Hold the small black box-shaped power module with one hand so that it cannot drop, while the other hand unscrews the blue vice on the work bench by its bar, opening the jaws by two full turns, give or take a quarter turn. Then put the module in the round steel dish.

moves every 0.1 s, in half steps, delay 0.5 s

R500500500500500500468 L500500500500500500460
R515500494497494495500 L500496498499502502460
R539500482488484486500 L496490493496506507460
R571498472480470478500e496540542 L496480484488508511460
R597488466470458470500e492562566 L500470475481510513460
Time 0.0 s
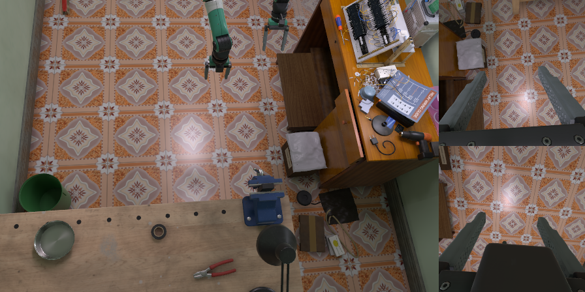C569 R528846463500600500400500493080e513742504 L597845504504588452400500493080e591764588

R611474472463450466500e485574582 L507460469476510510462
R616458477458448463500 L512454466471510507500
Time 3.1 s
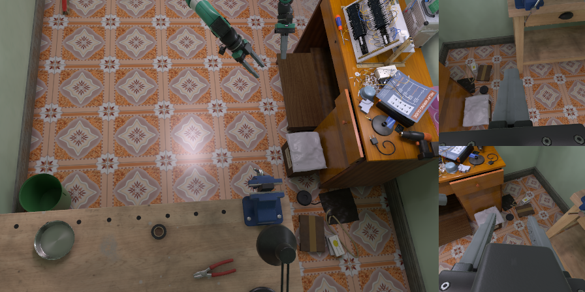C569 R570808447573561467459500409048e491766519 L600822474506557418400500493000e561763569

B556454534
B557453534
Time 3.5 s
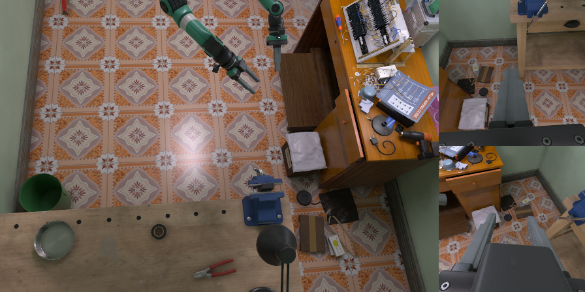C569 R565808428575561474467500406048e480766494 L592822458513558419401500484000e546763550

B557453535
B557453534
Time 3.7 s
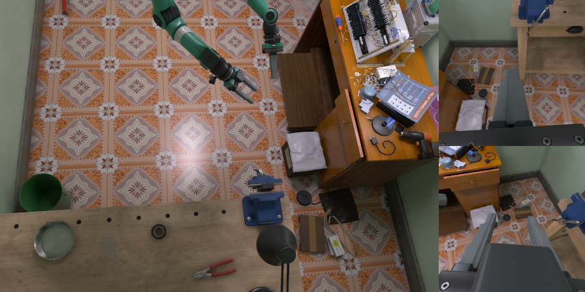C569 R562808417576561477472500404048e474766479 L588822448517557420402500479000e537763538

B556454533
B554456533
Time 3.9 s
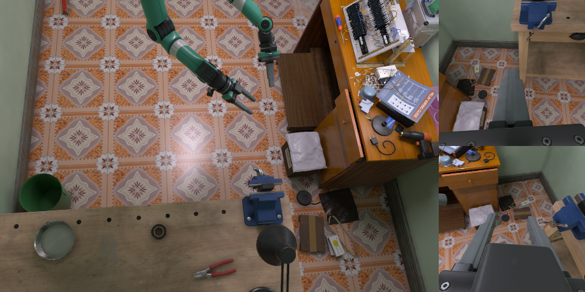C569 R560808405577561481476500403048e469766463 L585822437521557421403500474000e529763525

B551458531
R500500500 B548459529
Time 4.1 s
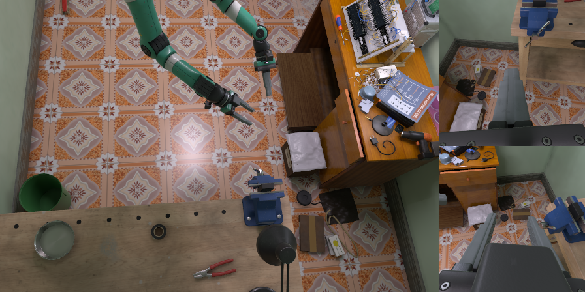C569 R559808394578561485482500402048e465766446 L581822427525557422405500469000e522763511

B545462528
B542465526
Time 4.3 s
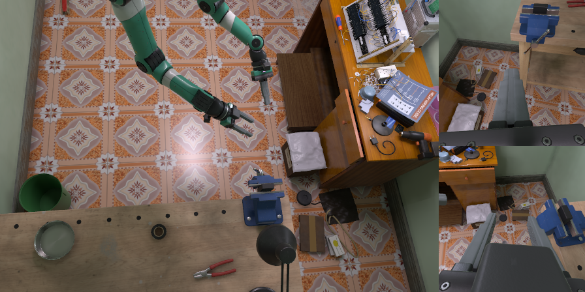C569 R558808382579561489487500401048e462766429 L579822416529557423406500465000e515763497

B538468523
B534471521
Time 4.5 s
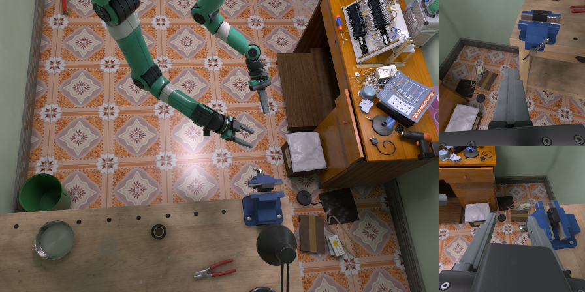C569 R558808371579561493491500400048e460766413 L578822406533557425408500460000e510763484

B530474518
B525478515
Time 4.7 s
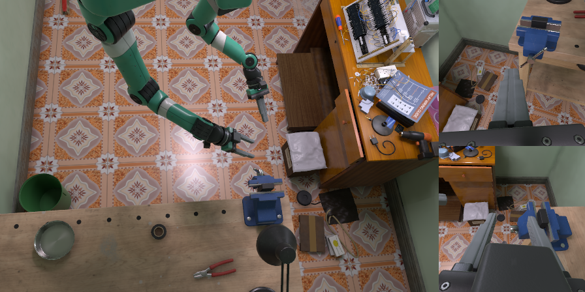C569 R559808361579561496496500400048e458766399 L576822397536557426410500456000e505763471

B520482512
B515487510
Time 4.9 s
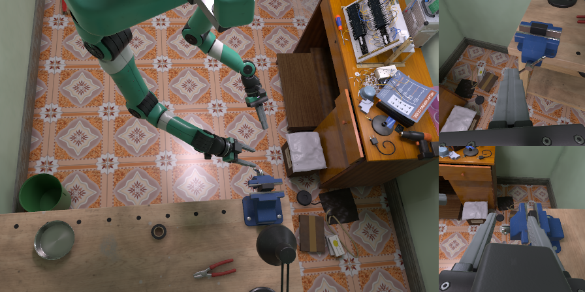C569 R559808353580561500499500400048e458766386 L576822389538557428412500453000e502763461

B511491507
hold
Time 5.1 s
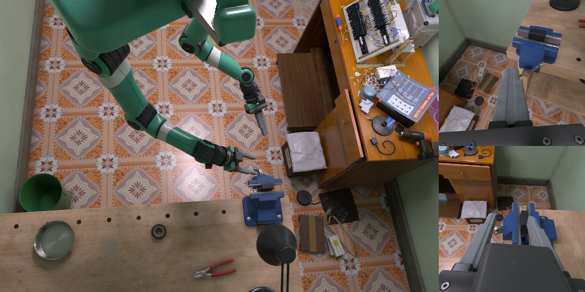C569 R560808346580561502502500400048e458766376 L575822383541557429413500450000e499763451

hold
hold
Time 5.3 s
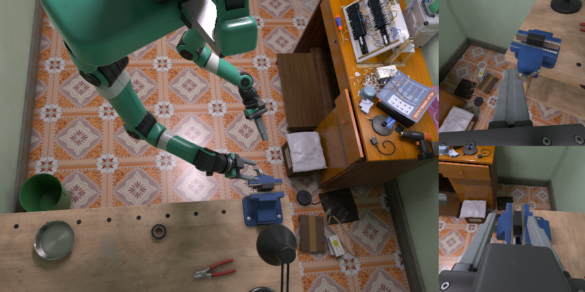C569 R561808341579561504505500400048e458766368 L575822378542557430414500449000e497763444

hold
hold
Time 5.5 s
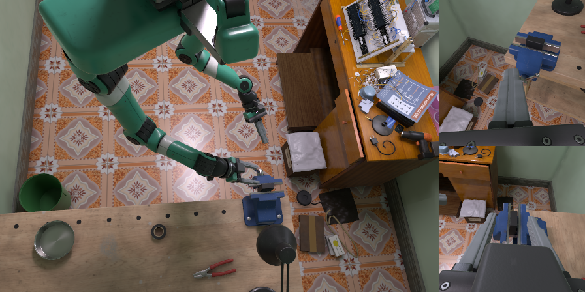C569 R561808338579561505506500400048e458766363 L575822376543558430415500447000e496763440

hold
R500504500 L500504500
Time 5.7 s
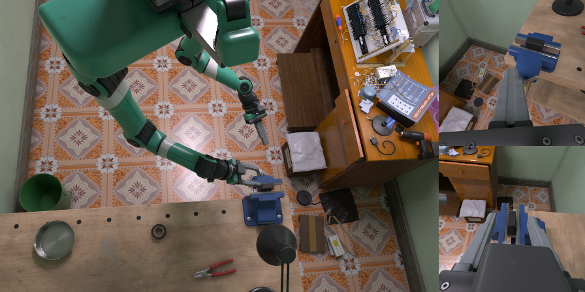C569 R561808337579561505506500400048e458766361 L575822375543558431415500447000e496763438

R500516500e500516500 L500516500e500516500
R500534500e500534500 L500534500e500534500
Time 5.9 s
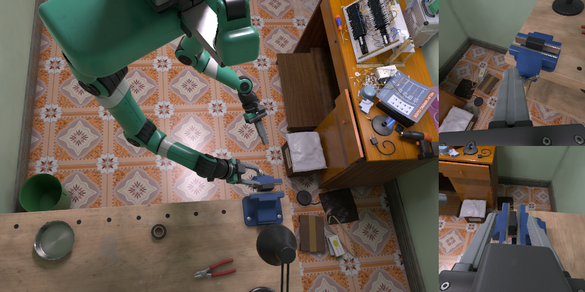C569 R561808337579561505506500400048e458766361 L575822375543558431415500447000e496763439

R500552500e500550500 L500552500e500550500
R500564500e500556500 L500564500e503556499
R500566500e500556500 L500566500e503558499
R500562500e500556500 L500562500e503556499
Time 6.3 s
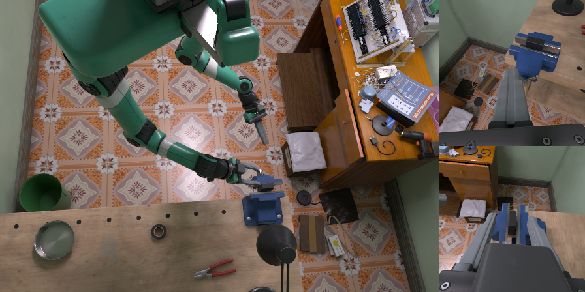C569 R561808337579561505506500400048e458766361 L575822375543558431415500447000e496763439

R500556500e500556500 L500558500e500556500
R500554500e500556500 L500554500e500556500
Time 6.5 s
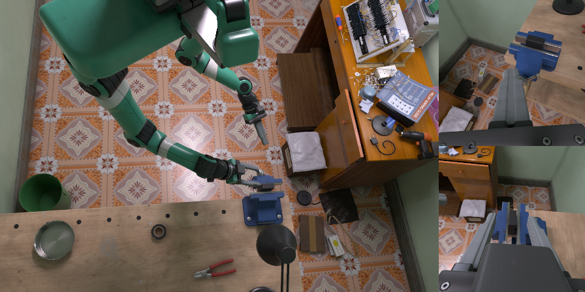C569 R561810337579561505506500400048e458767361 L575824375543558431415500447000e496765438

R500554500e500556500 L500554500e500556500
R500556500e500556500 L500554500e500556500
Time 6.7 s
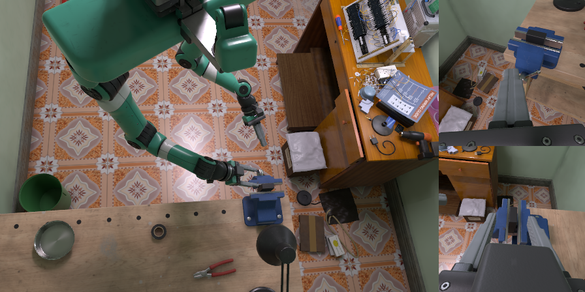C569 R561815337579561505506500400048e458772361 L575829375543558431415500447000e496770438

R500550500e500556500 L500550500e497554501
R500536500e500550500 L500536500e496548501
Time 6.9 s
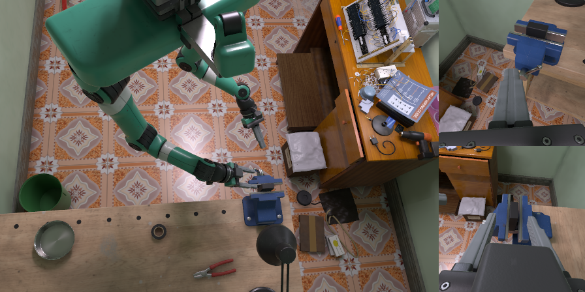C569 R561821337579561505506500400048e458777361 L575835375543558431415500447000e497774438

hold
hold
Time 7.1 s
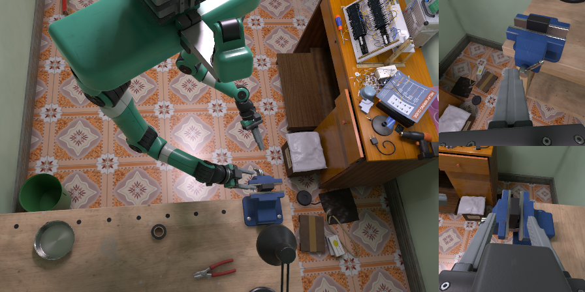C569 R561825337579561505506500400048e458781361 L575839375543558431415500447000e497779438

hold
L500502500
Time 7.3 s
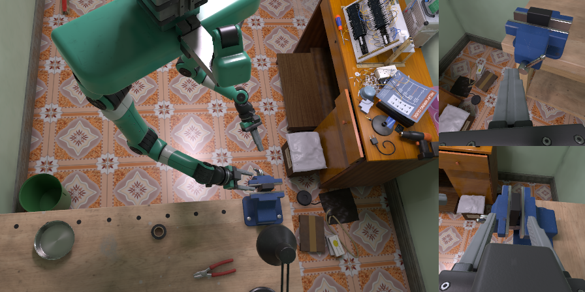C569 R561830337579561505506500400048e458786361 L575844375543558431415500447000e497783438

hold
hold
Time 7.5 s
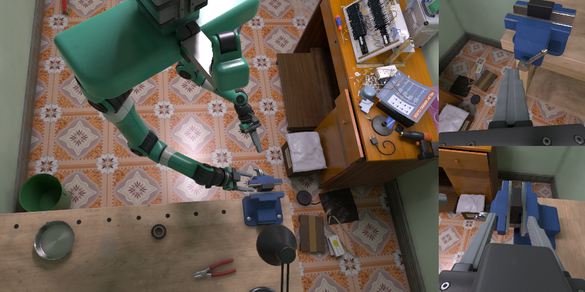C569 R561833337580560505506500400048e458790361 L575847375543557431415500447000e496788438

R512510496 L501496490500504500500
R527520494499500502500 L501492479498508499500
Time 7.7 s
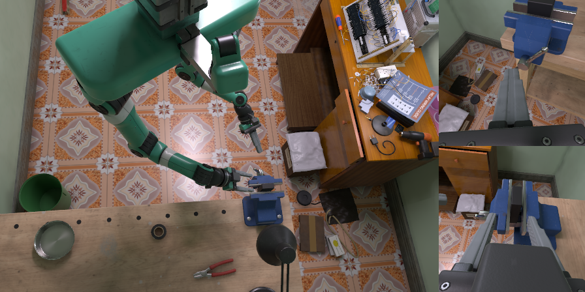C569 R561834337579561505506500400048e458792361 L575848375543558431415500447000e496789439

R547530491499498504500 L503488467496512499500
R559536493 L503488461496516499500
R569536496501498504500 L504492457496518499500
R572534499 L504496457497520497500
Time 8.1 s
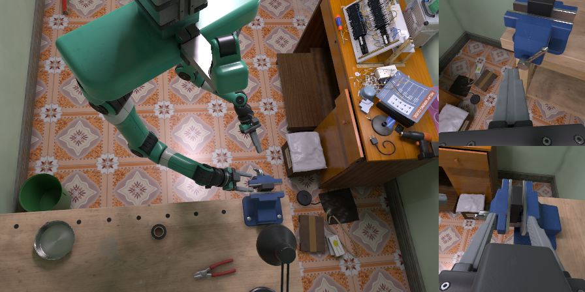C569 R561834337579561505506500400048e458792361 L575848375543558431415500447000e496789438

R565526501 L506502458496520499500
R556518502499500502500 L505506460496520499500
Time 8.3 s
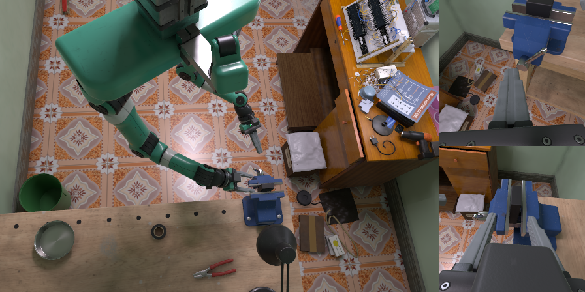C569 R563835337579561505506500400048e460791360 L575848374542557430414500449000e497790439

R542512501 L507512460496516499500
R529508501499500502460 L507516460496514499500
